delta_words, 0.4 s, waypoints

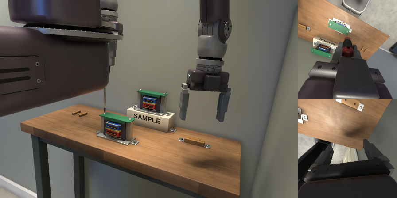R 156 177 510, 0 100 -1, 100 0 7, 94. L -137 64 659, -1 100 -4, -98 0 19, 31. Base. Camera 323, 2 27 96, 100 -7 0

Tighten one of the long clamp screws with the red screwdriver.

R right 0 tipaway 0 L left 2 up 1 near 1 ccw 54 tipleft 1 close 30 B500500500
